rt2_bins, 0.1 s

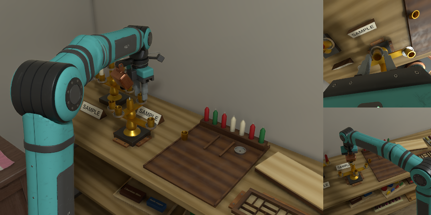R 664 345 160, 0 0 -100, -10 -99 0, 35. Camera -80 -537 782, 60 62 -51, 71 -70 -2

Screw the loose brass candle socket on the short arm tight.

0 128 128 128 128 128 137 173
